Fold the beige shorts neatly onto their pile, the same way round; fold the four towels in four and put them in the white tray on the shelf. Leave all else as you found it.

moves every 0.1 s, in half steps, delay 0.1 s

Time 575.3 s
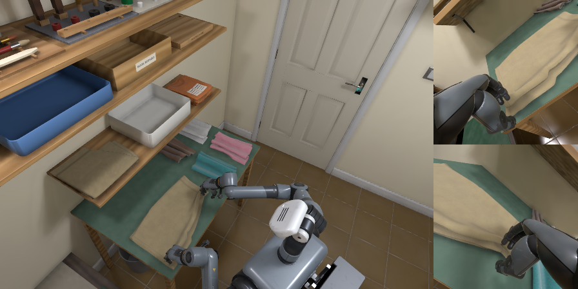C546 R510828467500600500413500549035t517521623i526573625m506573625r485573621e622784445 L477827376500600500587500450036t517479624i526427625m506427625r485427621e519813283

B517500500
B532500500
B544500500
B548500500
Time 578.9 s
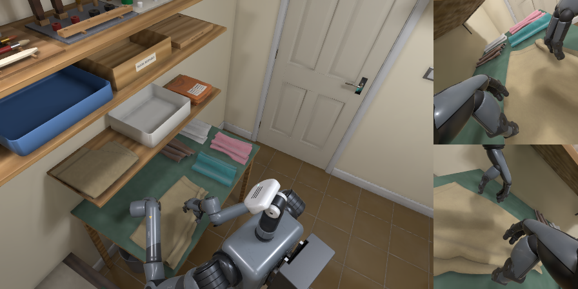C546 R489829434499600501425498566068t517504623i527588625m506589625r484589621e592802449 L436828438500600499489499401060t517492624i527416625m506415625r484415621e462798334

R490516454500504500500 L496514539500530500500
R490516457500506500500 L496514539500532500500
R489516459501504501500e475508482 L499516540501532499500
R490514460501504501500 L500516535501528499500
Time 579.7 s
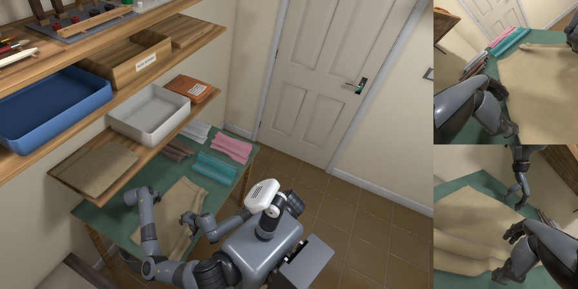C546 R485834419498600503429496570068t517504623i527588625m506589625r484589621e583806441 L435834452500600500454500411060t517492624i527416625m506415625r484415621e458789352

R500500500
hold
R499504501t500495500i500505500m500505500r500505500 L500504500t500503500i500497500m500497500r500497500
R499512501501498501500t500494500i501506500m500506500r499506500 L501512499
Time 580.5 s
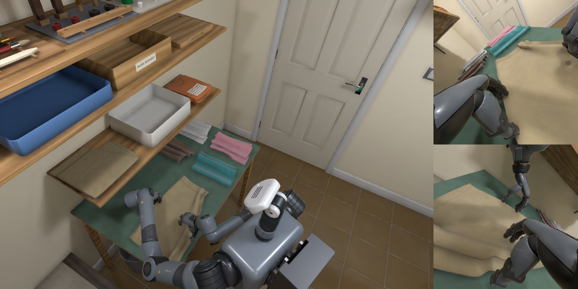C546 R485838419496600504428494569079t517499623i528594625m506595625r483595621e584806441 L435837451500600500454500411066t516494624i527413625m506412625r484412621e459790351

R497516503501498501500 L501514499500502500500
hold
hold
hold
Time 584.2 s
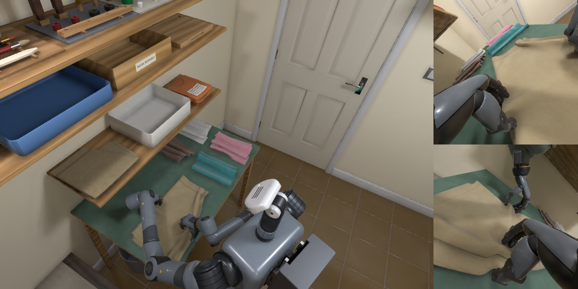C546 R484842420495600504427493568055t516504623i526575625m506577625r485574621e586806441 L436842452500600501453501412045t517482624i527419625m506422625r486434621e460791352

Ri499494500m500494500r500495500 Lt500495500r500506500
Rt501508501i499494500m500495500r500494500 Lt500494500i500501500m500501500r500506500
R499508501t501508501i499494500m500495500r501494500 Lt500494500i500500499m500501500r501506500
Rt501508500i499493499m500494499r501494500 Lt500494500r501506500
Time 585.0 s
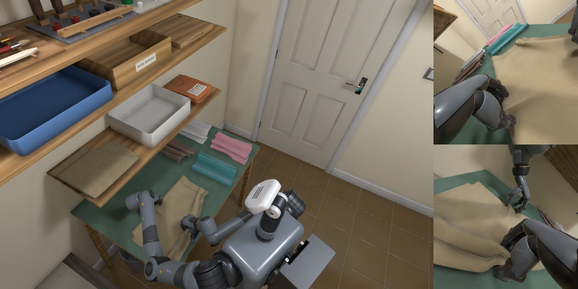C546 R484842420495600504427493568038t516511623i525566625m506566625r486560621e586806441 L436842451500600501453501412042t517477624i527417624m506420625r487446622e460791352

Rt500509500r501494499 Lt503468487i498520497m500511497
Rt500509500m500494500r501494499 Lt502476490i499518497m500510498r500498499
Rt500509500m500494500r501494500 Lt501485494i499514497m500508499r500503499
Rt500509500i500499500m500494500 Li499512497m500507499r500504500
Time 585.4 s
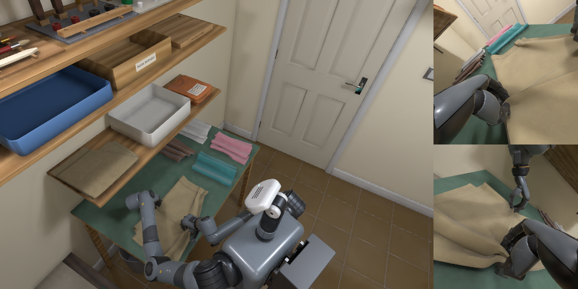C546 R484842420494600505427493568031t516516624i525566625m506561625r487553621e586806441 L436842451500600501453501412004t519450616i526430624m506430622r485427621e460791352

Rt500509500m500498499r500495500 L496510498t501489496i499513497m500508499r500505500
Rt500508500 Lt502489495i499514497r500504500
R501510499t500508500 Lt502488494i499514496m500507498r500504500
Rt501508499r500498499 L496508498t502487494i499514496m500508498r500503500
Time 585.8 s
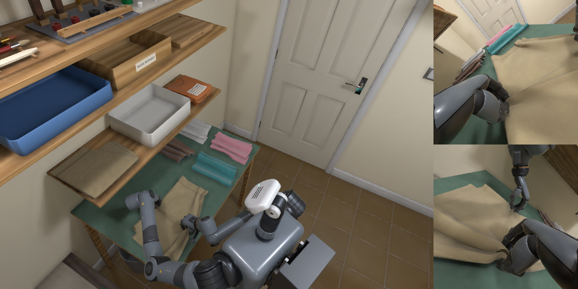C546 R484842420494600505427492568021t516525624i525566625m506559625r487550622e586806441 L436842451500600501453501412000t518448617i525432624m506433623r486432621e460791352

Rt501510499 Li499514496
Rt501510499 L496510498m500508498r500502500
Lt502486493i499515496
Rt500507500 Li499515495m500509497
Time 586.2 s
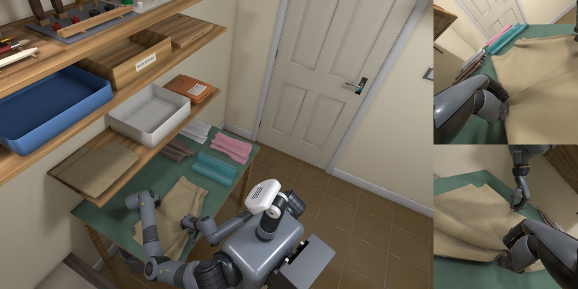C546 R484842420494600505427493568015t517531624i525566625m506559625r487549622e586806441 L436842451500600501453501412000t518448617i525433624m506434624r486435621e460791352

Rt500507500 Lr500501500
Rt500508500 L496510498t503486492r500501500
Rt500509499m500499500 Li499515495
Rt500511499
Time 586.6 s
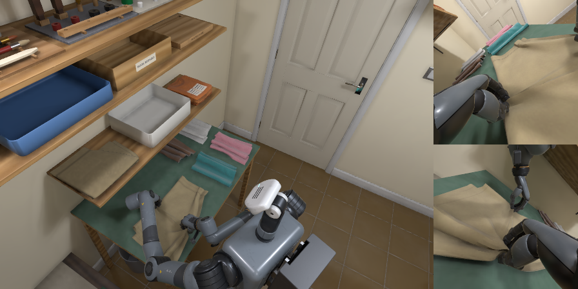C546 R484842420494600505427492568012t517534625i525567625m506559625r487549622e586806441 L436842451500600501453501412000t518448618i525433624m506434624r486436621e460791352

Rt501511497i500495499m500498499r499507499
Rt503521492i499488497m500493498r499506499 L496508498
Rt505532485i498480494m500489496r500504500 Lm500510497
Rt505534482i498479492m500488495 L496510498
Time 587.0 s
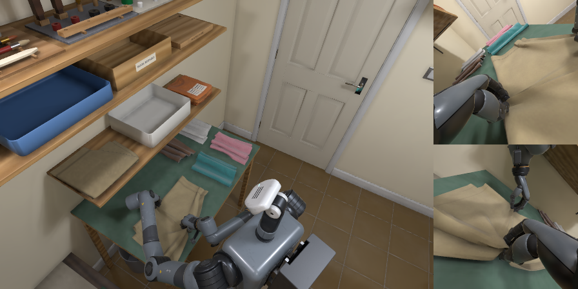C546 R484842420494600505427492568003t517543624i525565625m506559625r487553620e586806441 L436842451500600501453501412000t518448617i525433624m506434624r486437621e460791352

Li499516495r500501500
Lt502485492
R500510500
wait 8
R500496500 L497498500497498500500
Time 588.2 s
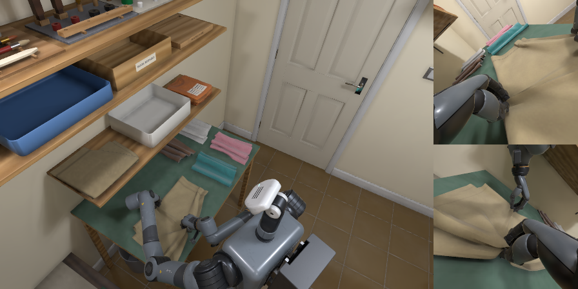C546 R484842420494600505427492568001t516544624i525563625m506559625r487554621e586806441 L436842451500600501453501412000t518448618i525433624m506434624r486438621e460791352

R500484500497498497500 L497486500
R500474500 L497476500497500500500t503485492
R504470499 L500470500i499516495m500508497r500501500
R504468496499500499500 L501466499499500501500
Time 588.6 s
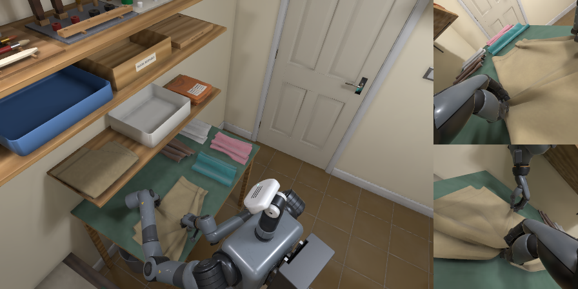C546 R484839420495600504426494567001t516544623i525563625m506560625r487554621e586806442 L435839451500600499454500411000t517448618i525434624m506437624r486438621e459791352

R503470497 L500466500t503484492
R503470497 L500468500t503484491m500508497
R504470499 L501468499i499517494
R504468496 L503466497t503484491m500509497r500501500
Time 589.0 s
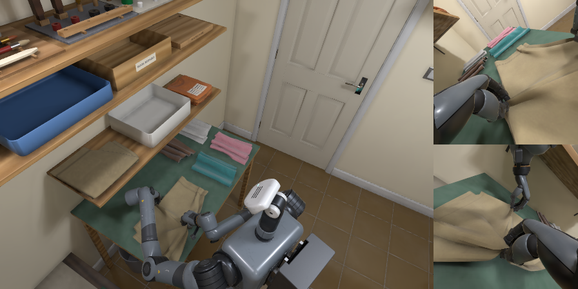C546 R485832420496600504426494568001t516544623i525563625m506560625r487554621e584806442 L436833451500600499454499411000t517447618i525434624m506436624r486439621e458790351

R506470495e490494507 L503466497
R506470495 L504466499
R506472497 L504468499
R504482499 L501480499m500509496
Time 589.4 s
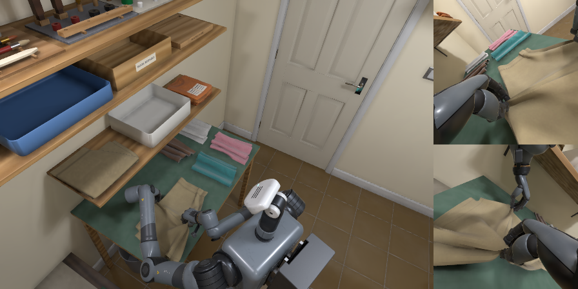C546 R486826419496600504426494567001t516544623i525563625m506560625r487554621e583805443 L437826450500600499454499411000t517447618i525434624m506437624r486439621e457789350

R501492499 L499490499
hold
hold
hold
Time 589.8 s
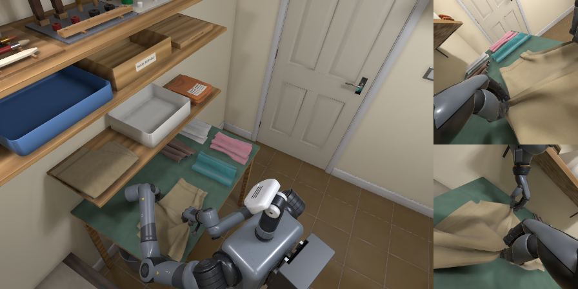C546 R486824420496600504426494567001t516544623i525563625m506560625r487554621e582805443 L438824450500600499454499411000t517447618i525434624m506437624r486439621e457788350

hold
R503498497 L501496499
R507484493 L509484492500498500500
R515470489499500499500 L515470484500496500500
R517460486 L519464479501494501500
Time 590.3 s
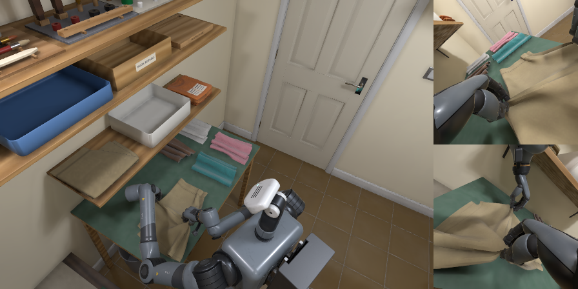C546 R487822419496600504426495567001t516544623i525563625m506560625r487554621e582805443 L439822449500600499455499411000t517447618i525434624m506437624r486439621e457789349

R519460488500500497500 L520464481503494500500
R517462489500500497500 L520464481501496499500
R516464491499500499500 L519468482500496500500
R510476493 L513478488
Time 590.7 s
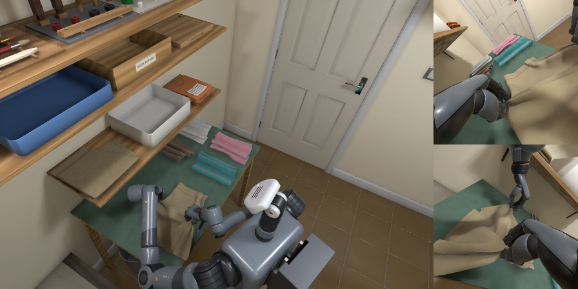C546 R491813416497600503426496567001t516544623i525562624m506560625r487554621e580805442 L443814445500600500458500409000t517447618i525434624m506437624r486439621e456790344

hold
hold
hold
hold
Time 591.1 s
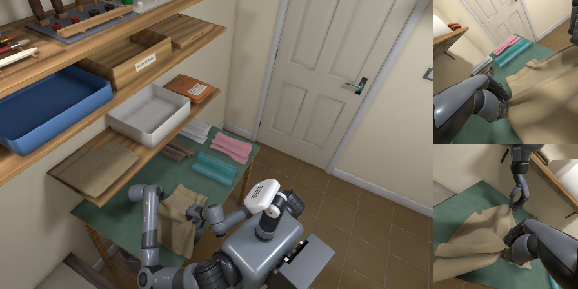C546 R492811416497600503426496567001t516544623i525562624m506560625r487554621e579805442 L444812444499600500459500409000t517447618i525434624m506437624r486439621e456790343

R500498500
R500492500e498490504 L500492500e500494500
R500484500e498480504 L500484500e500484500
R501474499e500472503 L500474500e500474500
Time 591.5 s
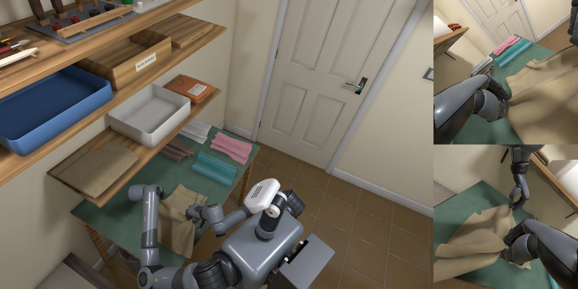C546 R491810416497600503426496567001t516544623i525562624m506560625r487554621e579805442 L444811444500600500459500409000t517447618i525434624m506437624r486439621e456790343

R501466499e500466500 L501466499e500466500
R501458499e499460499 L501456499e500460500
R501450499e496458498 L500448500e499454501
R501448499e494458500 L500448500e497454503
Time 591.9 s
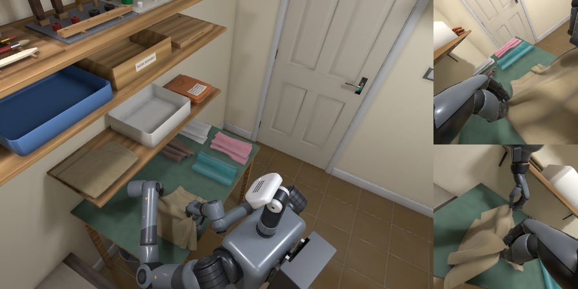C546 R492802416497600503426496567001t516544623i525562624m506560625r487554621e579797442 L444803444500600500459500409000t517447618i525434624m506437624r486439621e456783343

R500454500e497458500 L500454500e499458501
R500458500e500460500 L500458500e500460500
R500458500e500458500 L500458500e500458500
R503458500e500458500 L500458500e500458500
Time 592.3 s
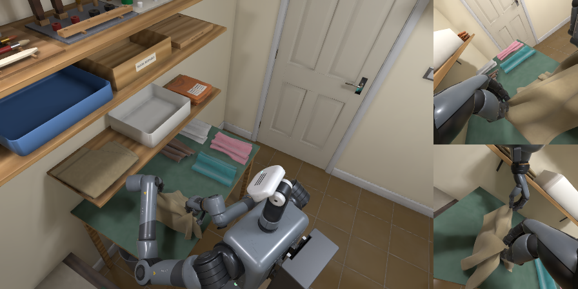C546 R492792416497600503426496567001t516544623i525562624m506560625r487554621e578788442 L444793444500600500459500409000t517447618i525434624m506437624r486439621e456774343

R503456500e500458500 L501456499e500458500
R500458500e500458500 L501458499e500458500
R500458500e499458499 L500458500e500458500
R500458500e500458500 L500458500e500458500
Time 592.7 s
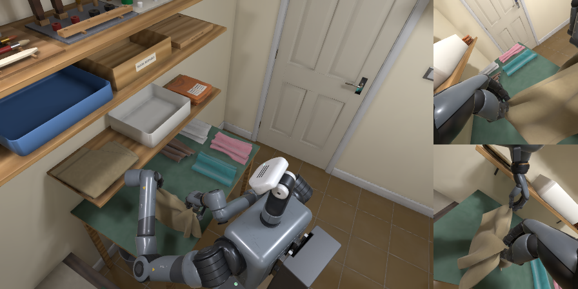C546 R492783416497600503426496567001t516544623i525562624m506560625r487554621e578779442 L444784444500600500459500409000t517447618i525434624m506437624r486439621e456765343

R501456499e500458500 L500456500e500458500
R501458499e500458500 L500458500e500458500
R501458499e500458500 L500458500e500458500
R500458500e500458500 L501456499e500458500
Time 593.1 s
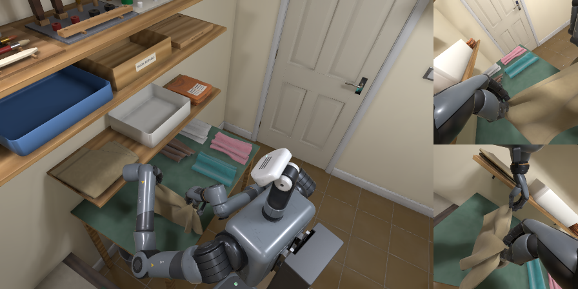C546 R492774416497600503426496567001t516544623i525562624m506560625r487554621e578770442 L444775444500600500459500409000t517447618i525434624m506437624r486439621e456755343

R500456500e497458500 L500454500e500458500
R501460499e500460500 L500460500e500460500
R501460499e500460500 L500460500e500460500
R500458500e500460500 L501458499e500460500
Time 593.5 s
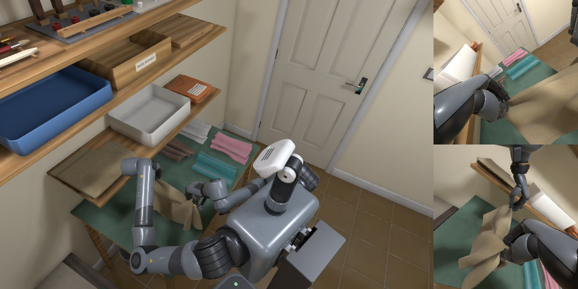C546 R492765416497600503426496567001t516544623i525562624m506560625r487554621e578761442 L444766444500600500459500409000t517447618i525434624m506437624r486439621e456747343

R500458500e499458499 L500456500e500458500
R501456499e500458500 L500458500e500458500
R501458499e500458500 L500460500e500458500
R500460500e501458501 L501460499e500458500
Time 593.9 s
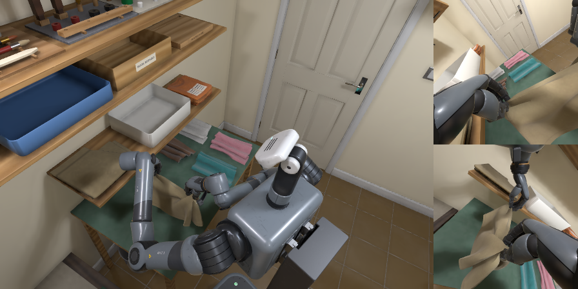C546 R492756416497600503426496567001t516544623i525562624m506560625r487554621e578752442 L444757444500600500459500409000t517447618i525434624m506437624r486439621e456738343

R500464500e503458500 L501462499e501460499
R503472500e506462500 L500470500e503464497
R503480500e506474500 L500480500e501476499
Re501488499 Le500490500
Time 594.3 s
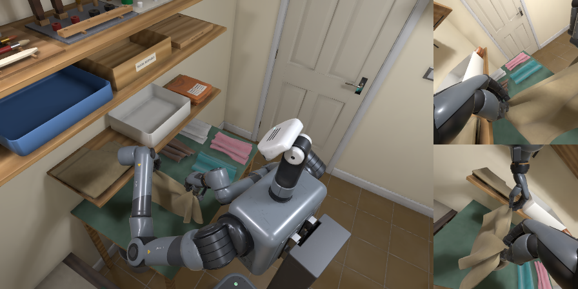C546 R492750416497600503426496568001t516544623i525562624m506560625r487554621e579744442 L444750444500600500459500409000t517447618i525434624m506437624r486439621e456729343

hold
hold
hold
hold
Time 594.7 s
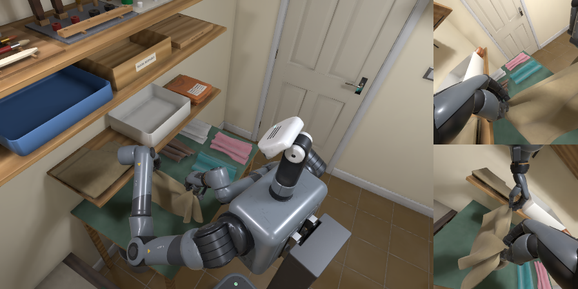C546 R492749416497600503426496567001t516544623i525562624m506560625r487554621e579742442 L444750444500600500459500409000t517447618i525434624m506437624r486439621e456728343

hold
hold
hold
hold
